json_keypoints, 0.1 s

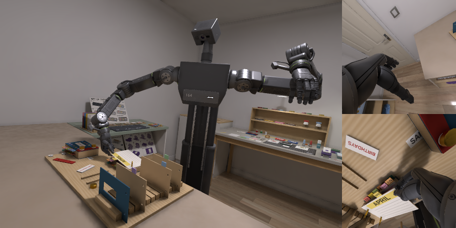R 329 -389 63, 27 89 -37, -21 -32 -92, 0, tips 12 35 104, 20 43 106, 5 45 105, -9 36 47, -18 35 43. L 396 360 419, 0 0 -100, -100 0 0, 81, tips 13 10 103, 18 -89 104, 3 -90 105, -11 -90 102, -24 -88 86. Base. Camera 1102 124 400, -96 -27 -12, -28 95 10
{"right": {"points": [296.6, -496.1, 107.3, 330.9, -386.2, 72.0, 326.7, -392.7, 53.5], "thumb": [11.9, 35.0, 103.6], "index": [20.1, 43.0, 105.6], "middle": [5.2, 44.6, 104.7], "ring": [-8.7, 36.3, 47.0], "little": [-18.2, 34.7, 43.2]}, "left": {"points": [395.8, 360.1, 539.1, 345.3, 360.1, 419.2, 445.9, 360.1, 419.0], "thumb": [12.6, 10.4, 103.3], "index": [17.7, -89.1, 104.2], "middle": [3.3, -89.6, 105.2], "ring": [-10.5, -90.1, 102.1], "little": [-23.6, -87.9, 85.7]}, "base": [0.0, 0.0, 0.000]}

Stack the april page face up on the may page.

{"right": {"points": [300.5, -488.8, 119.5, 332.3, -384.9, 67.7, 327.1, -393.7, 50.6], "thumb": [19.0, 70.9, 79.6], "index": [13.5, 22.2, 93.7], "middle": [3.7, 25.9, 92.1], "ring": [-8.9, 35.8, 46.4], "little": [-17.8, 34.7, 43.2]}, "left": {"points": [395.7, 360.1, 539.2, 345.2, 359.9, 419.3, 445.8, 359.9, 419.1]}, "base": [0.0, 0.1, 0.000]}
